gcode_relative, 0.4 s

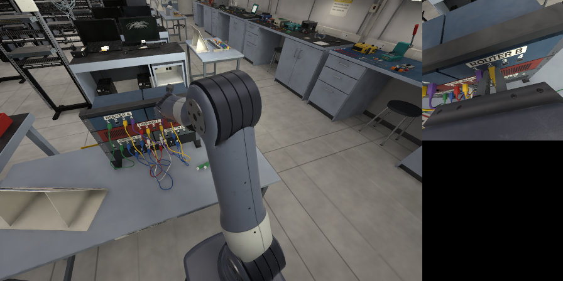R 675 97 301, 75 0 -66, 0 -100 0, 13. Base. Head -20 45. Camera 18 126 753, 66 -24 -71, -34 -94 0

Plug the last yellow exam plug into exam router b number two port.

G91 G1 X-0.3 Y0.2 Z-0.1 A0.0 B0.0 C0.0 S27.3
